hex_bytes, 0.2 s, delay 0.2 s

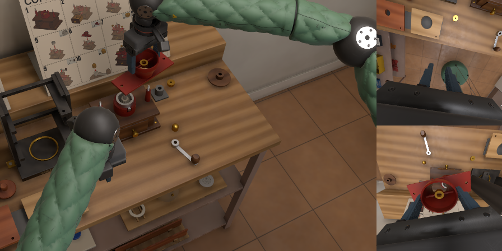R 2 976 883, 1 100 0, -70 0 -71, 80. L -82 1003 531, -1 100 0, 88 1 47, 30. Camera 2065, 10 82 57, 99 -12 0

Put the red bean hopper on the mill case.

79A8728DA7F580A8EE5E0805801803800800800BAE
